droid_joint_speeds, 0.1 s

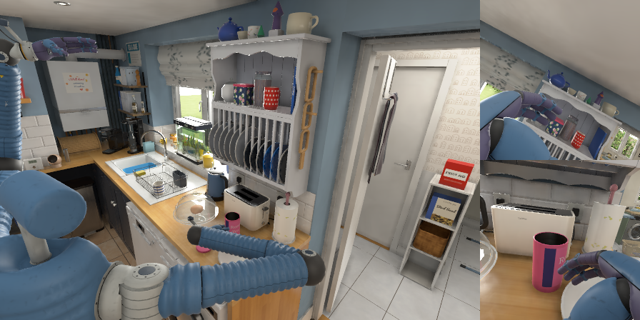R joints 75 75 -89 143 20 -91 143, 577 -358 107, 59 19 -79, 46 -88 13, 116, tips 16 -28 138, 23 111 143, 6 111 142, -10 112 138. L joints 109 31 -26 96 -89 67 -87, 457 79 993, -14 -98 -11, -94 17 -31, 116, tips 15 27 139, 23 -111 142, 6 -111 142, -11 -111 137. Torso joints 425. Camera -446 -518 935, 93 2 -36, 3 -100 2

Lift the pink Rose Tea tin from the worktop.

[-0.25, 0.21, -0.03, -0.10, -0.69, 0.32, 0.56, 0.00, 0.000, 0.000, 0.000, 0.000, 0.000, 0.000, 0.000, 0.000, 0.000, 0.000, 0.000, 0.000, 0.00, 0.00, 0.00, 0.00, 0.00, 0.00, 0.00, 0.00, 0.000, 0.000, 0.000, 0.000, 0.000, 0.000, 0.000, 0.000, 0.000, 0.000, 0.000, 0.000, 0.000]
